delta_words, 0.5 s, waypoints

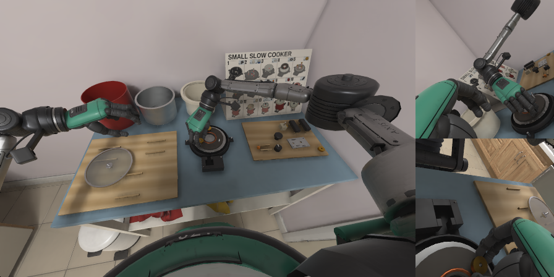R -25 461 357, 0 100 0, -65 0 -76, 20, tips 15 29 124, 24 65 125, 7 64 126, -10 40 66, -22 39 60. L -236 314 290, 51 81 28, -72 58 -38, 46, tips 15 -16 125, 24 -77 125, 6 -77 125, -10 -40 66, -21 -39 60. Base. Head -9 48. Camera 512, 1 79 62, 100 -1 0

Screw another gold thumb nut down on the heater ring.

R right 1 down 2 near 1 cw 32 close 18t502516495i499495498m499493497r500500495l501501496 L right 0t500500500i500501500m500501500r500500500l500500500 B500500500
